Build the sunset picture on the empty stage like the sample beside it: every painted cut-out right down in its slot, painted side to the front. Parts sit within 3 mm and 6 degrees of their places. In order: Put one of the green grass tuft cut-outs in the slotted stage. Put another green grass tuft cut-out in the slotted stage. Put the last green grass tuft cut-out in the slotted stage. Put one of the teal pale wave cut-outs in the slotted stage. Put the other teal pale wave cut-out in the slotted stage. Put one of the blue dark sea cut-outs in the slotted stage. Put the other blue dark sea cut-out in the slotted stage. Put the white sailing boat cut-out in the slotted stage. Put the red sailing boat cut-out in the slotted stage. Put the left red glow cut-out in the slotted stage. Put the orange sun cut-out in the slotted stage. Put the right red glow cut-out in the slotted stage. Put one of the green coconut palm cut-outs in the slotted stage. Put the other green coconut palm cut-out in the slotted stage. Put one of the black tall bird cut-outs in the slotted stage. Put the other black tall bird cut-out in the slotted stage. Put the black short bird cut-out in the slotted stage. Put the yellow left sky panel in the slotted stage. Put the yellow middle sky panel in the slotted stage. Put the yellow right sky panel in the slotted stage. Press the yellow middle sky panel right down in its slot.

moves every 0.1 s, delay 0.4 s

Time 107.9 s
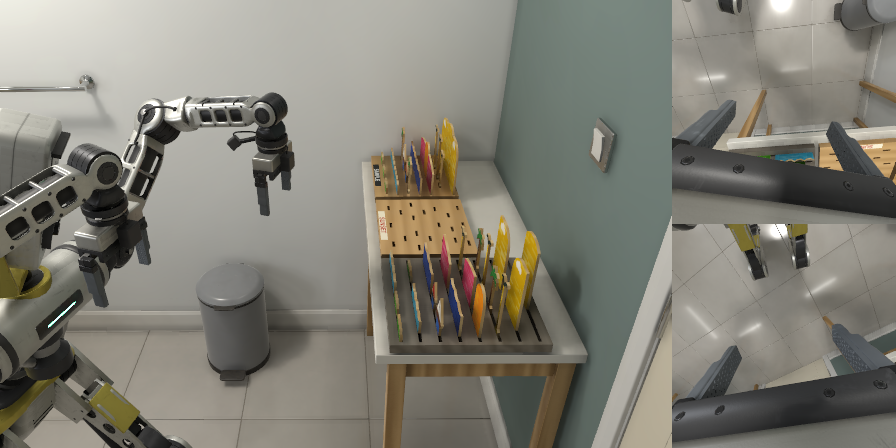C533 R406657444500600500531500595110e363619389 L460672538500600500531500595110e393633561

hold
R500499500 L500499500
R500495500e500495500 L500495500e500495500
R500490500e500489500 L500490500e500489500
R500485500e500484500 L500485500e500485500
R500481500e500482500 L500481500e500482500
R500477500e500480501 L500477500e500479499
R500475500e500479501 L500475500e500478498
R500476500e500479501 L500476500e500479499
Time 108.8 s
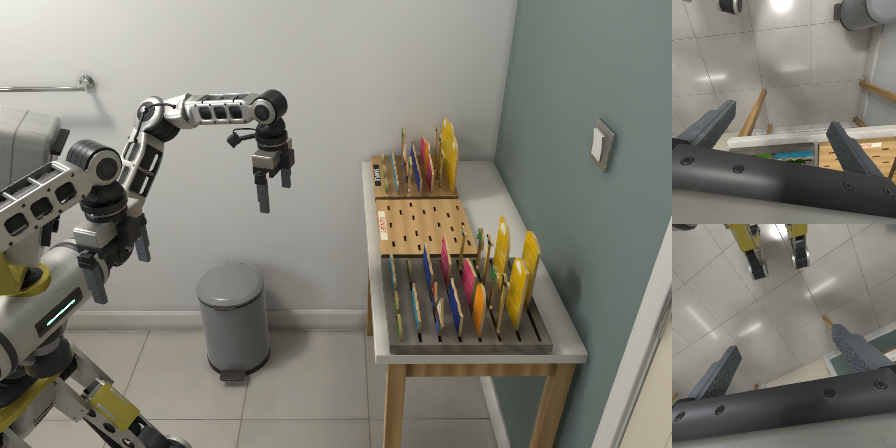C533 R406655444500600500531500595110e363617389 L460670538500600500531500595110e393630560

R500479500e500480500 L500479500e500479500
R500480500e500480500 L500480500e500480500
R500481500e500480500 L500481500e500480500
R500480500e500480500 L500480500e500480500
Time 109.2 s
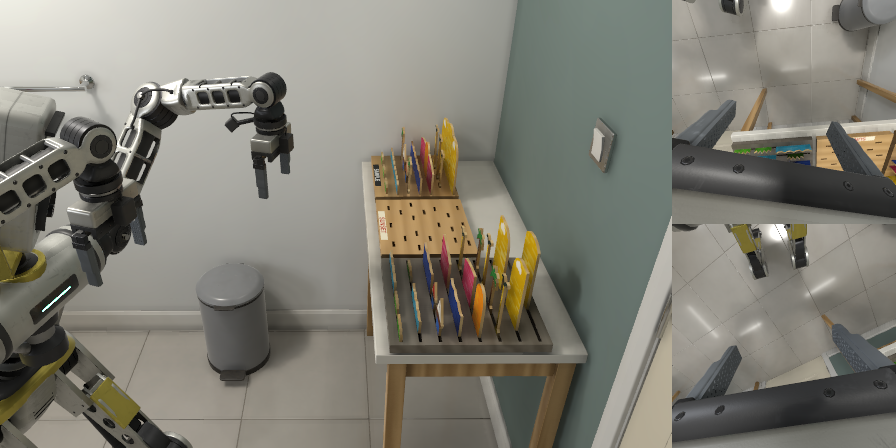C533 R406645444500600500531500595110e363608390 L460660538500600500531500595110e394622560

R500481500e500480500 L500481500e500480500
R500481500e500480499 L500481500e500480501
R500480500e500479500 L500480500e500480501
R500479500e500479500 L500478500e500479500
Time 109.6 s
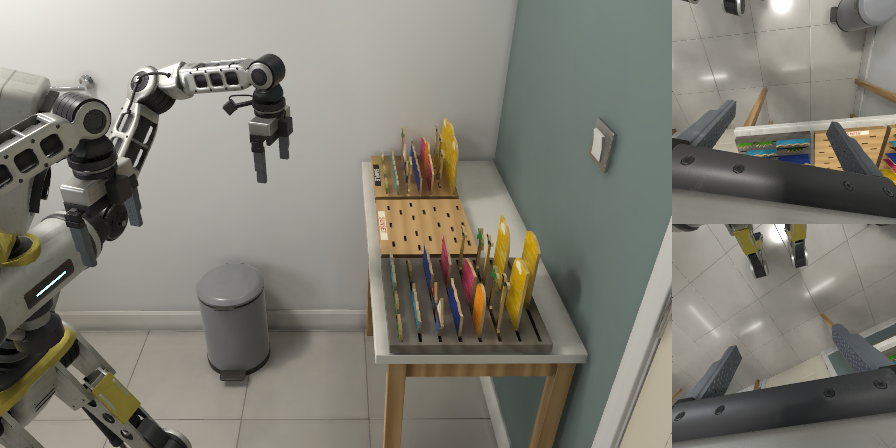C533 R406636444500600500531500595110e362600390 L460651538500600500531500595110e394613560

R500480500e500480500 L500480500e500479500
R500479500e501480500 L500480500e500480500
R500480500e500480500 L500481500e500480500
R500481500e500480500 L500480500e500480500
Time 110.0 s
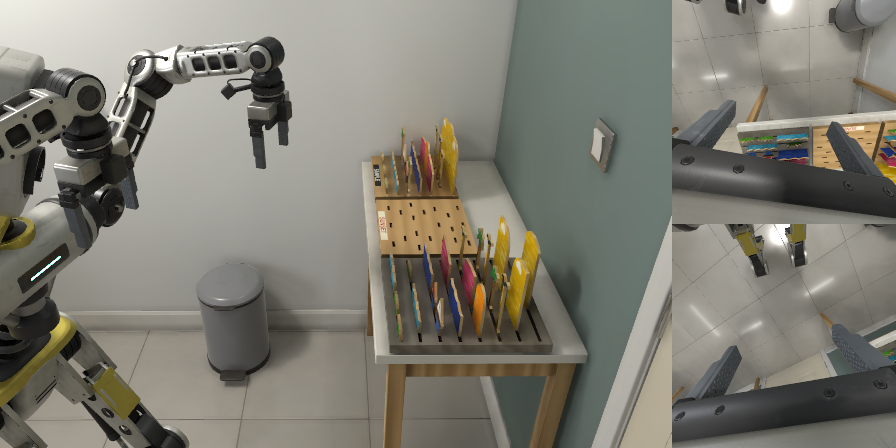C533 R406627444500600500531500595110e362591390 L460642538500600500531500595110e394604560

R500481500e500480500 L500480500e500480500
R500480500e500480500 L500480500e500480500
R500479500e500480500 L500480500e500480500
R500480500e500480500 L500480500e500480500
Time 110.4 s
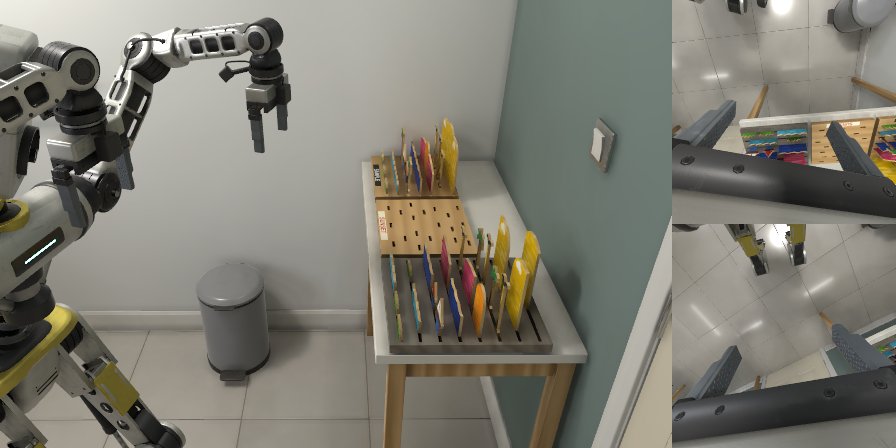C533 R406618444500600500531500595110e363582390 L460633538500600500531500595110e394595560

R500481500e500480500 L500481500e500480500
R500481500e500480500 L500481500e500480500
R500481500e500480500 L500481500e500480501
R500484500e500480499 L500484500e500481502
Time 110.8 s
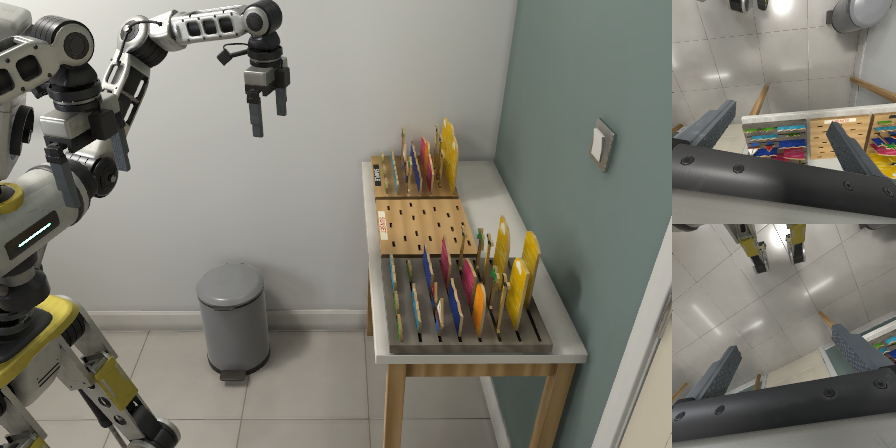C533 R406609444500600500531500595110e363573390 L460624538500600500531500595110e393586560

R500488500e500483498 L500488500e500484502
R500493500e500490499 L500493500e500491501
hold
hold
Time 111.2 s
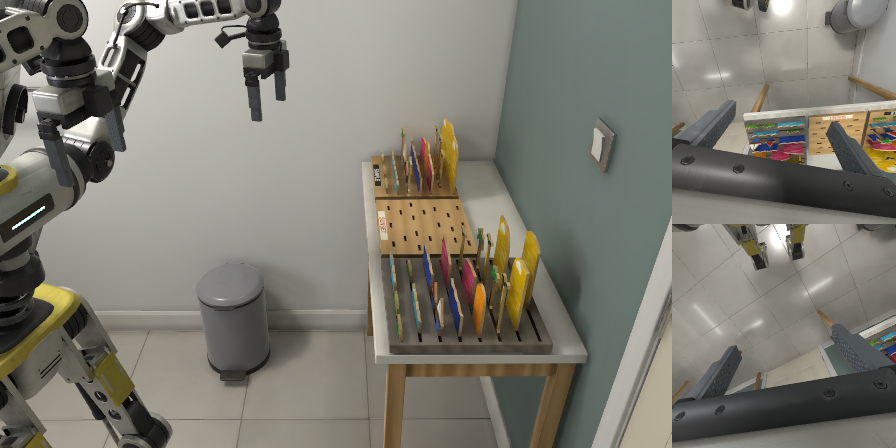C533 R406601444500600500531500595110e363564390 L460616538500600500531500595110e393577560

hold
B500500505
B500500515
B500500529
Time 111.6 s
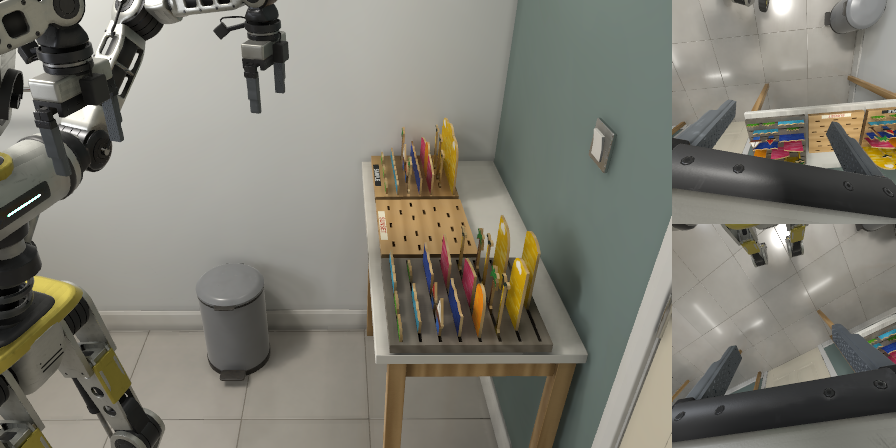C533 R406598444500600500531500595110e363560389 L460613538500600500531500595110e393573561

R500500501 L500500502 B500500541
B500500552
R500500501 L499500501 B500500561
B500500568
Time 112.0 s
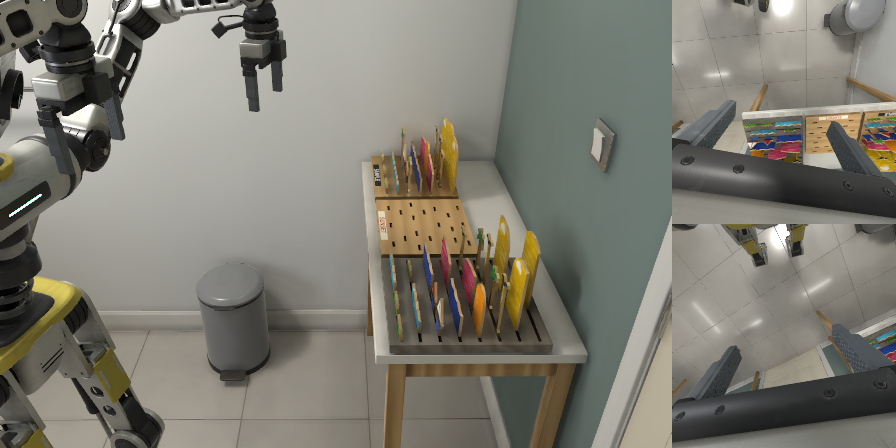C533 R407598446500600500528500596110e364560390 L458613542500600500528500596110e392573562

B500500573
B500500576
B500500576
B500500574
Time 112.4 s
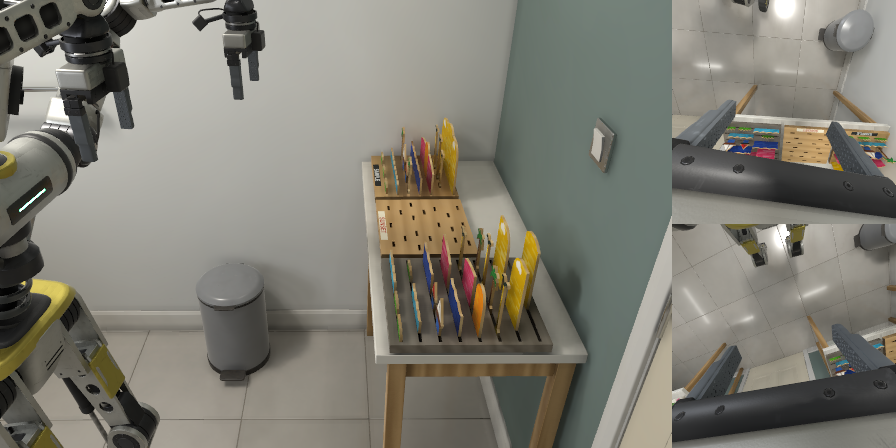C533 R409598457500600500512500599110e375560394 L444613560500600500512500599110e376573568

B500500569
B500500563
B500500555
B500500544
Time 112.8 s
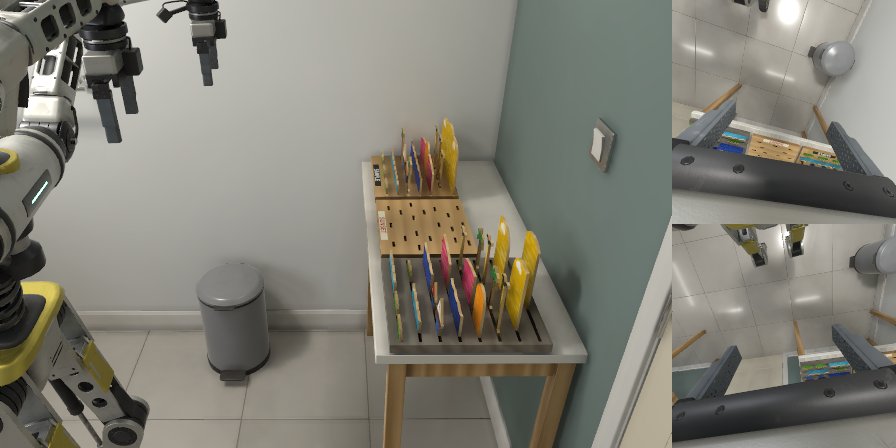C533 R409598474500600500489500599110e390560404 L419613582500600500489500599110e352573574

B500500532
B500500520
L501500499 B501500508
L502500499 B506500501
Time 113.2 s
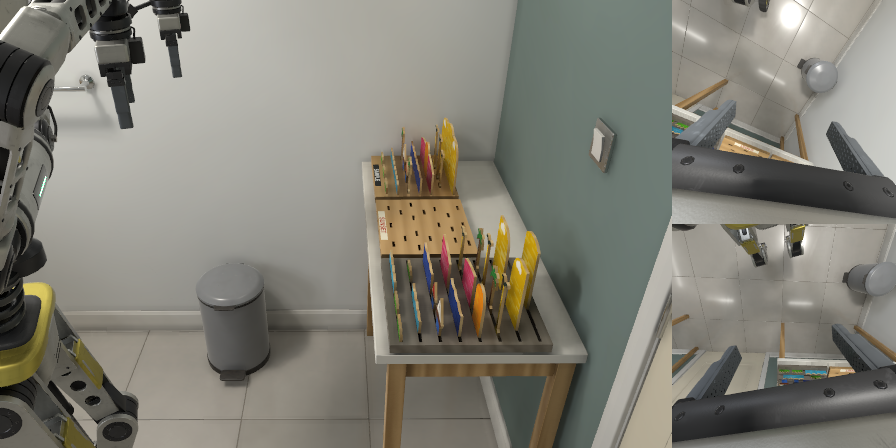C533 R406598486500600500471500596110e401560415 L397613594500600500471500596110e331573575

R501500499 B515500499
B525500499
B535500500
B544500500
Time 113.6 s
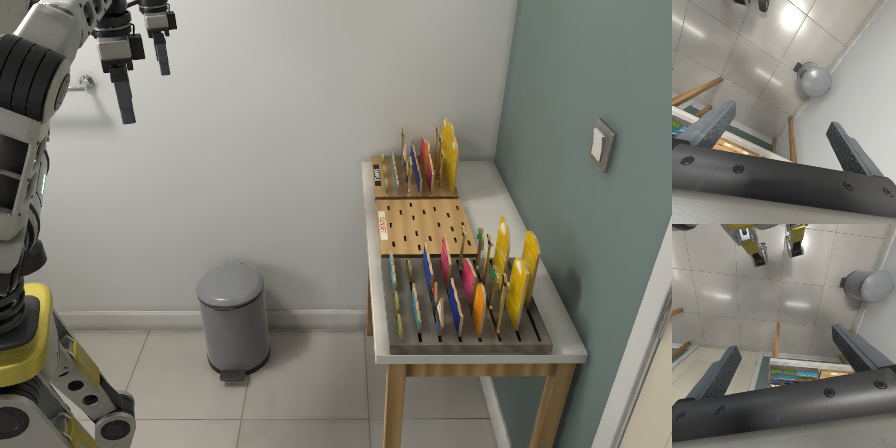C533 R405598489500600500466500594110e404560419 L390613597500600500466500594110e324573574

B552500500
B558500500
B563500501
B566500500
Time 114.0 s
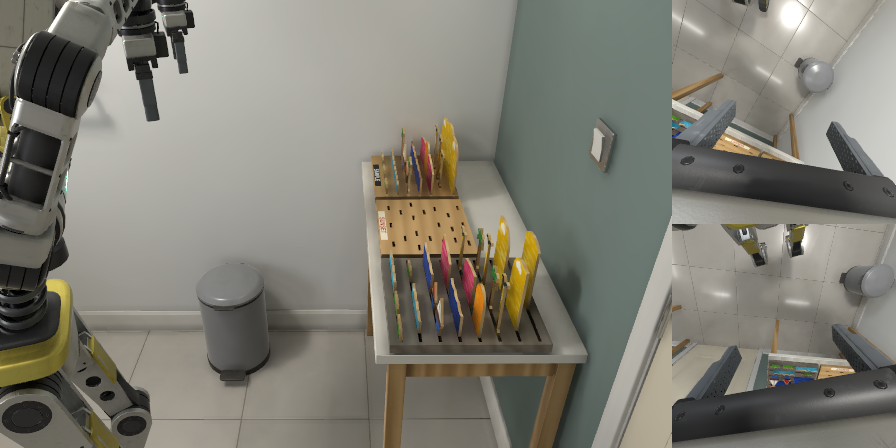C533 R417598493500600500466500594110e414560422 L402613601500600500466500594110e333573577

B568500500
B568500500
B567500500
B564500500
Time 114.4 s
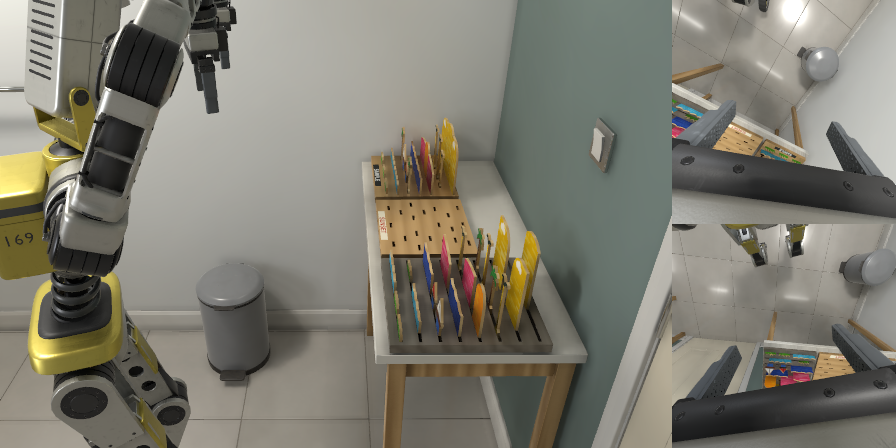C533 R441598502500600500466500594110e437560431 L427613609500600500466500594110e357573585

B559500500
B553500500
B546500500
B538500500
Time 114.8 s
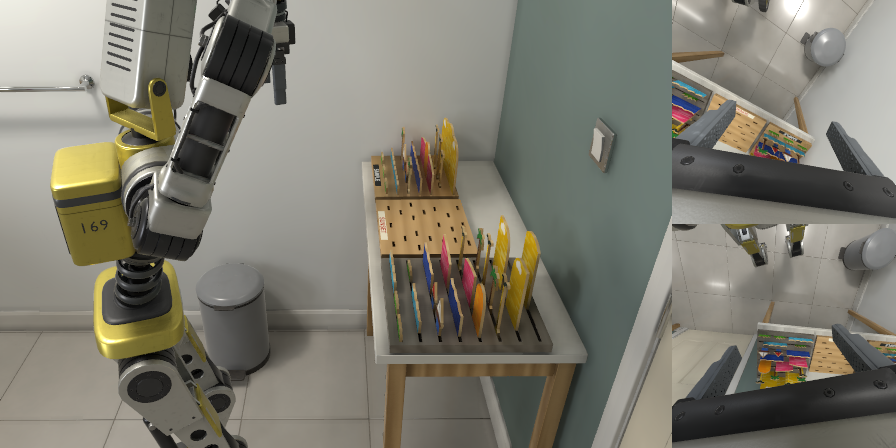C533 R469598512500600500466500594110e465560441 L455613619500600500466500594110e385573595

B529500500
B520500500
B509500500
B502500497
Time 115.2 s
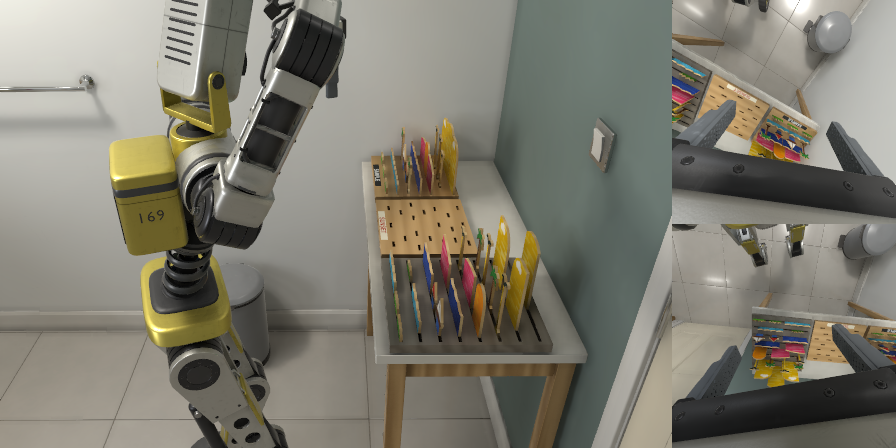C533 R491598520500600500466500594110e487560449 L476613627500600500466500594110e407573603

B499500488
B500500477
B500500465
L502500500 B500500455
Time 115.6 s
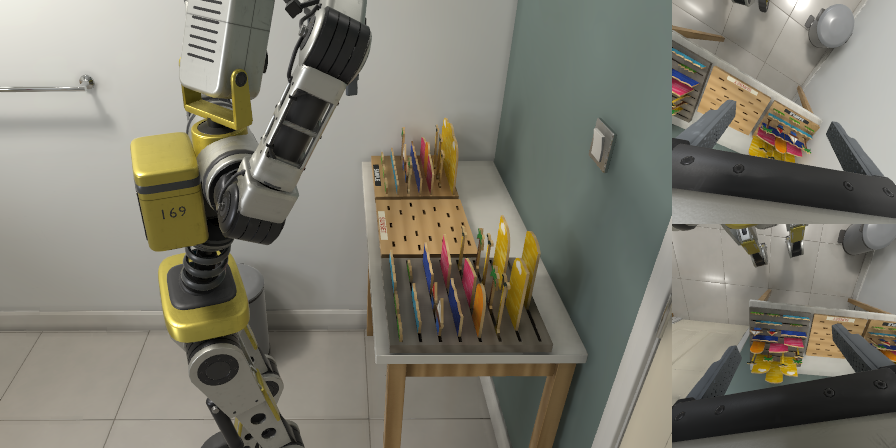C533 R498598522500600500466500594110e496560452 L483613629500600500466500594110e416573606

B500500447
L500499499 B501500439
L501500499 B501500432
R501500499 B500500427
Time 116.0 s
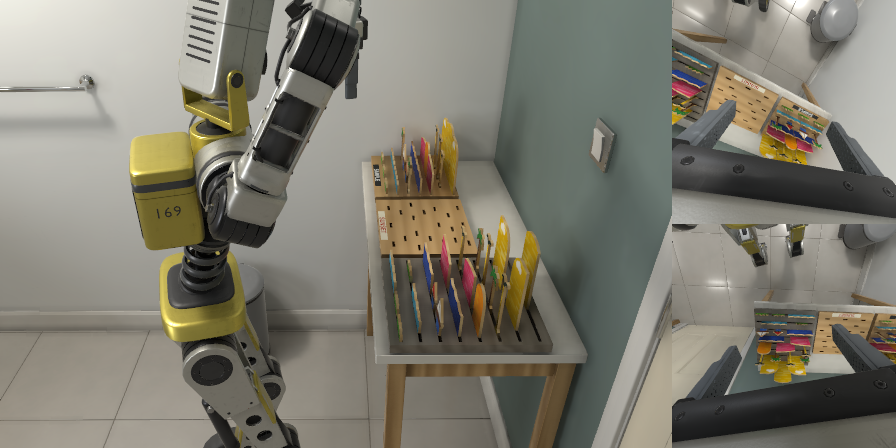C533 R499598516500600500474500597110e493560448 L493613625500600500474500597110e422573607

B500500424
B500500422
B500500421
B500500422
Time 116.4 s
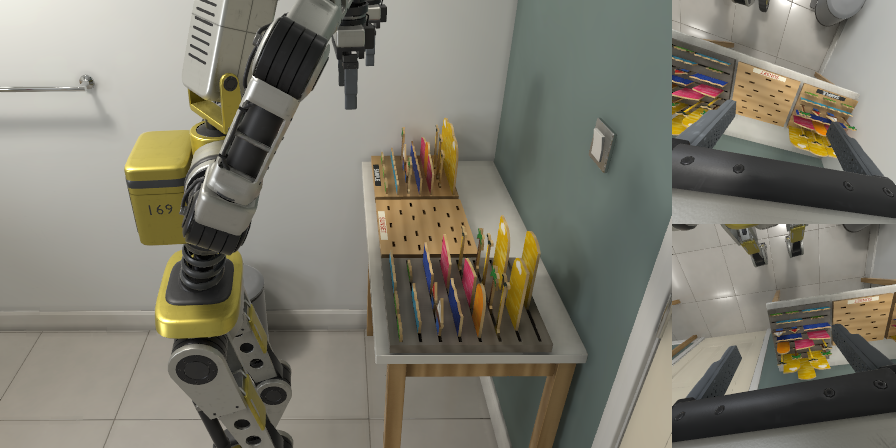C533 R501598503500600500493500600110e483560437 L516613611500600500493500600110e443573607

B500500426
B500500431
B500500436
B500500443
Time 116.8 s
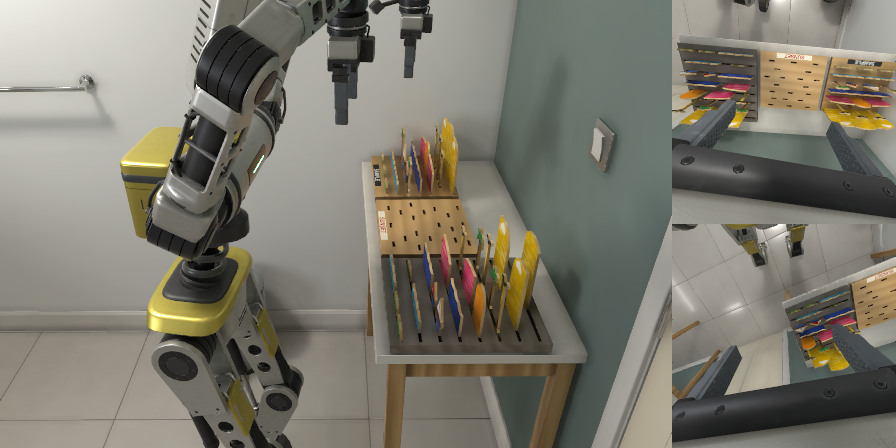C533 R500598486500600500517500599110e467560427 L540613587500600500517500599110e468573601

B500500452
B500500462
R500500501 L500500501 B500500472
L500500502 B500500483
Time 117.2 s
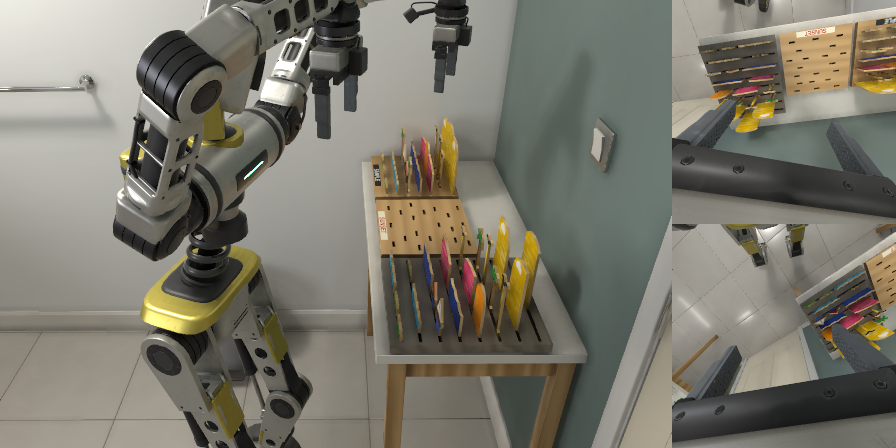C533 R496598473500600500536500593110e451560421 L556613563500600500537500593110e489573591

L499500502
R500500501
hold
hold
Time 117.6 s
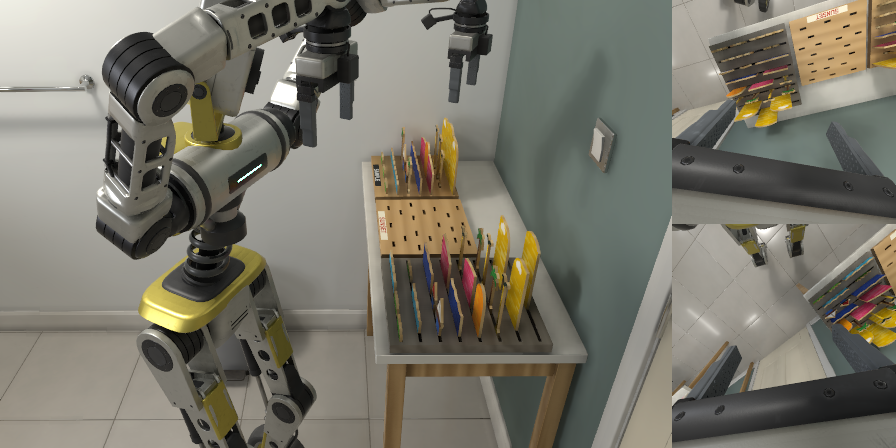C533 R493598466500600500546500589110e441560419 L562613549500600500546500589110e500573583

hold
hold
L500502503
L499506510
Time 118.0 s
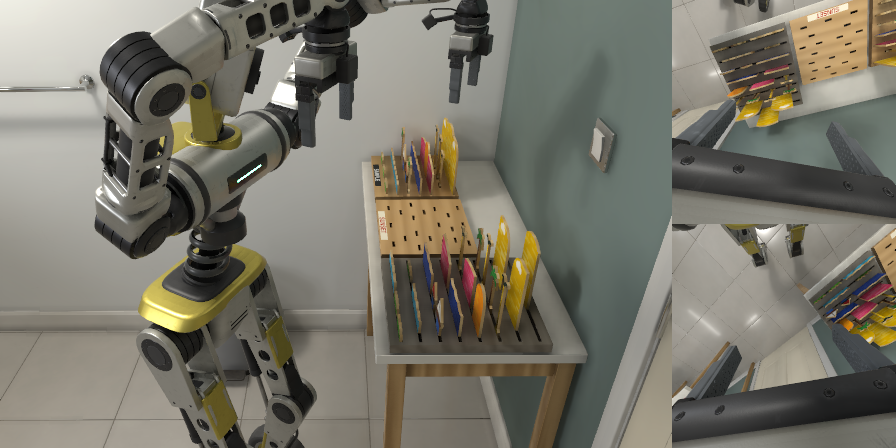C533 R493598466500600500546500589110e441560419 L562613549500600500547500589110e500573583

L497511518501501500500
L496517525502501501500e492509516
L494524531502502501500e490512519
L492531533502504502500e490518524
L489539531501507503500e491524527
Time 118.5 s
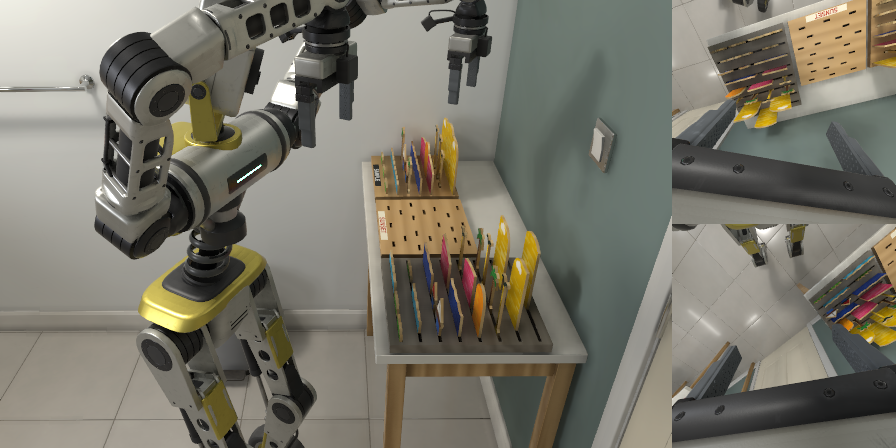C533 R493598466500600500546500589110e441560419 L562614552500600500547500588110e500574584

L487546527501509504500
L485551519500512504500
L484553509500516504500e496537523
L484554498499519503500e501540519
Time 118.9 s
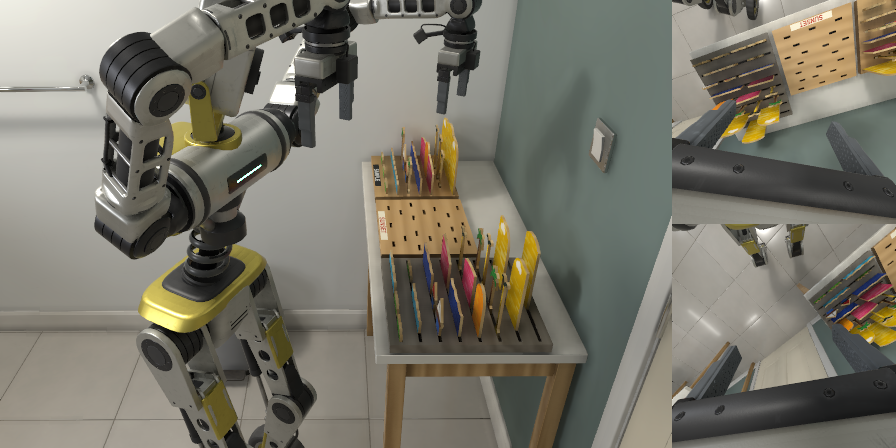C533 R493598466500600500546500589110e441560419 L559626565498600503551499586110e496580593

L485552488498522502500e505540514
L485548478498524502500e509540510
L486542471498526500500e512537505
L487536466497527499500e514532501
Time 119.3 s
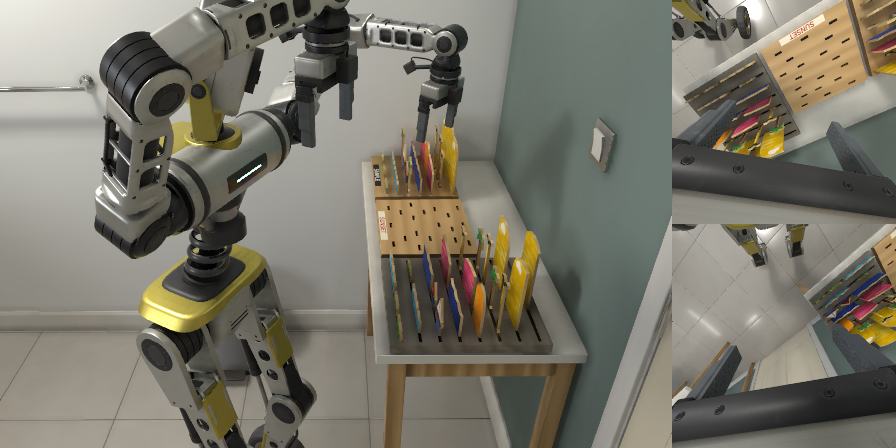C533 R493598466500600500546500589110e441560419 L552648572493600503568502574110e493594604

L487529465497525498500e515529498
L488522466498523497500e515523496
L490516470498521497500e514517494
L492511475498517497500e511512496
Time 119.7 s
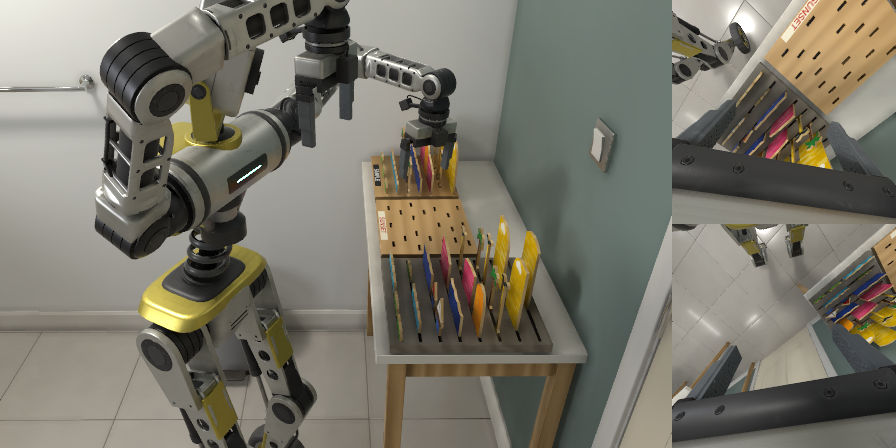C533 R493598466500600500546500589110e441560419 L546668561493600502590505544110e496611609

L493507482499512498500e508509496
L496503489499508498500
L498502495
hold
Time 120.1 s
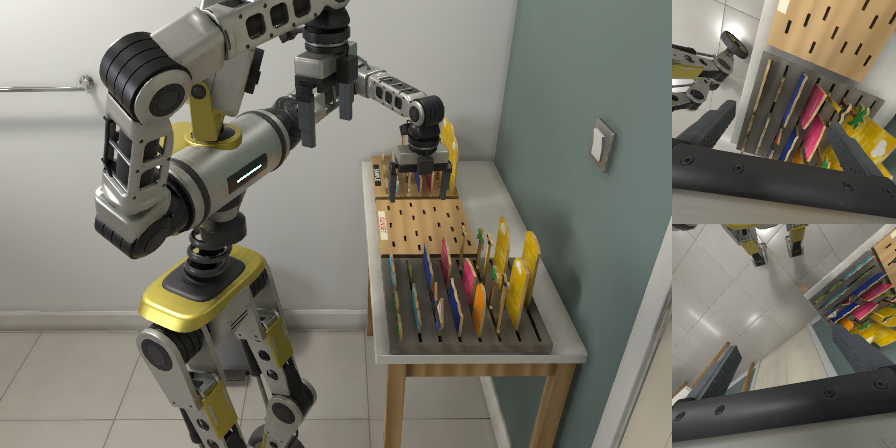C533 R493598466500600500546500589110e441560419 L541677547498600501599502511110e503622607

hold
L500506501500500501460
L500515501500500500460
L500526500500500500460
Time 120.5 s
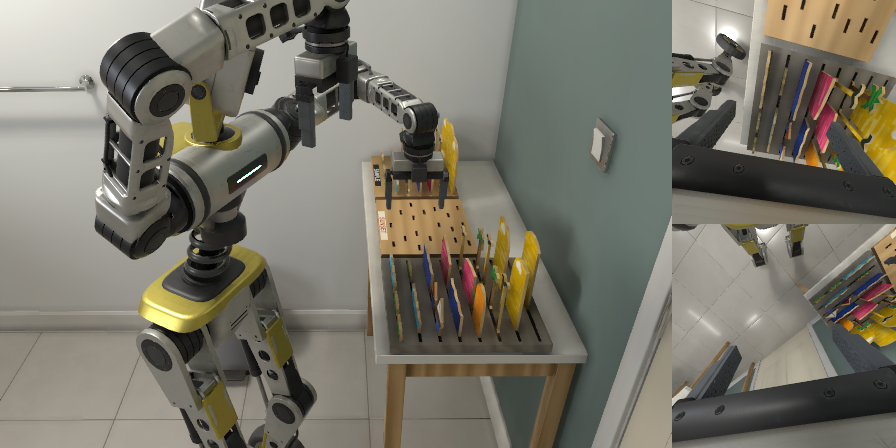C533 R493598466500600500546500589110e441560419 L540679543500600500600500501110e505624606

L500535500500500500460
L500545500500500500460
L500551500500500500482
L500550500
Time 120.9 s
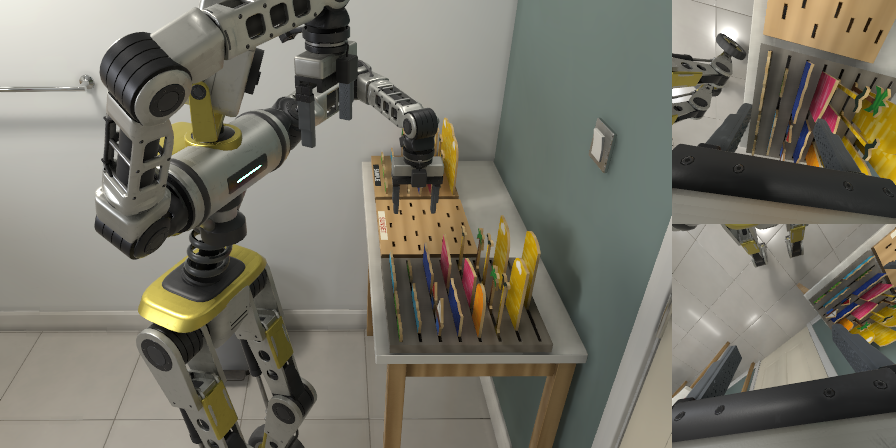C533 R493598466500600500546500589110e441560419 L540683543500600500600500501069e505624606

L500544500
L500533500
L500522500
L500510500
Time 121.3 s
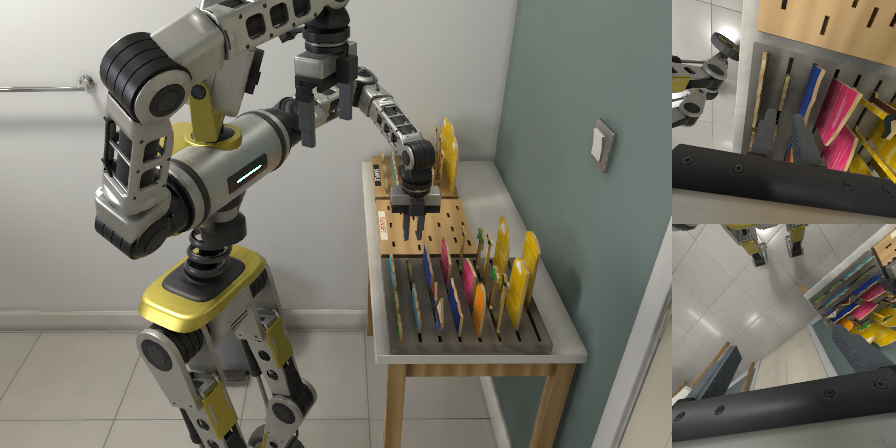C533 R493598466500600500546500589110e441560419 L540703543500600500600500501019e507628605

hold
hold
hold
hold
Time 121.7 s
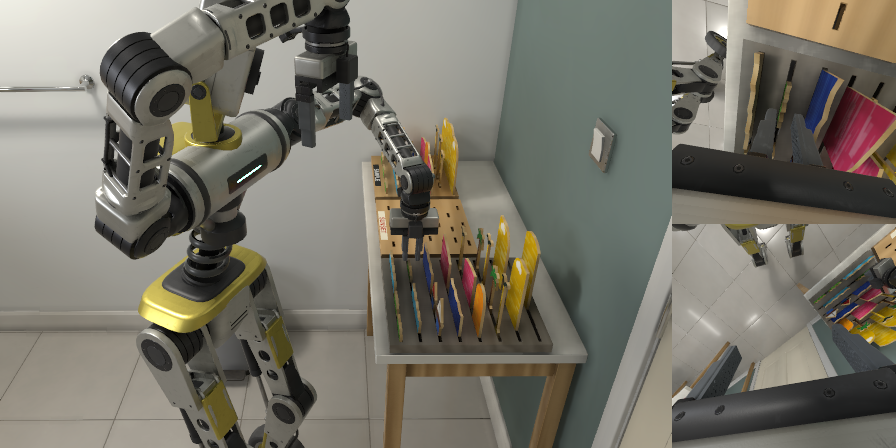C533 R493598466500600500546500589110e441560419 L540716543500600500600500501019e510634603

L500503500
L500507500
L500510500
L500511500
L500515500e504503497
L500519500
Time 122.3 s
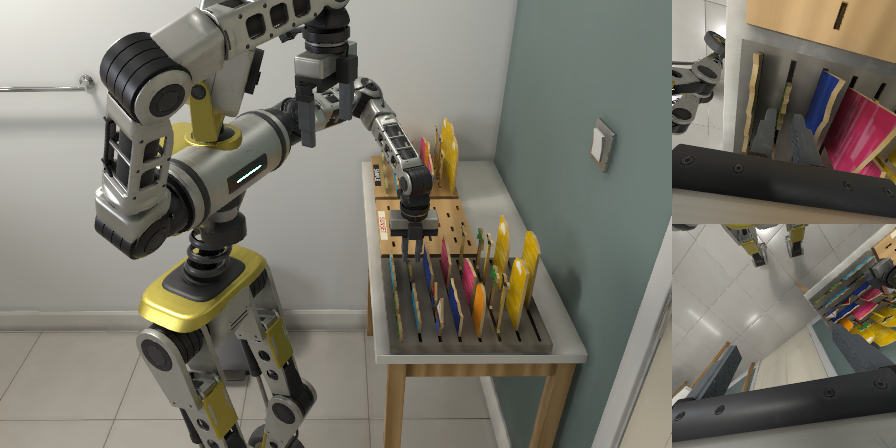C533 R493598466500600500546500589110e441560419 L540717543500600500600500501019e510634603

L501516500
L499511501
hold
L500501500
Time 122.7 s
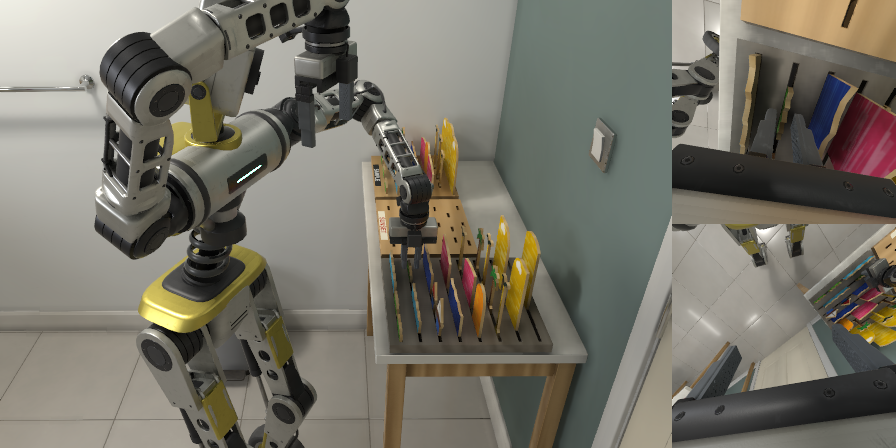C533 R493598466500600500546500589110e441560419 L540723543500600500600500501019e511636602

L500500500500500500481
hold
L500500500
hold
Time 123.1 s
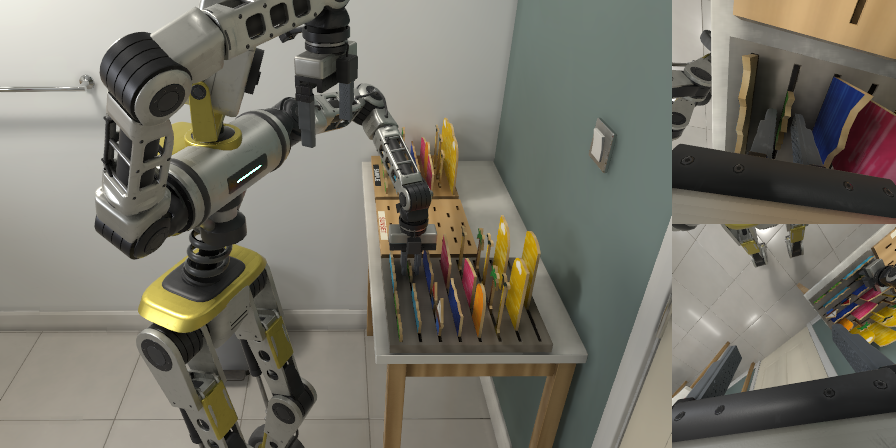C533 R493598466500600500546500589110e441560419 L540727543500600500600500501019e512638600

L500499500
L500494500
L500487500
L500480501
L500477504
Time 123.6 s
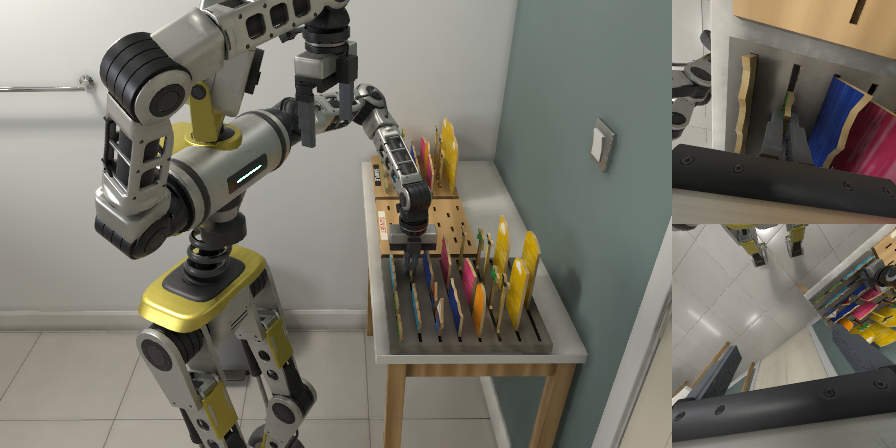C533 R493598466500600500546500589110e441560419 L540727543500600500600500501005e512638600

L499480514
L498486526
L497492539
L496497548
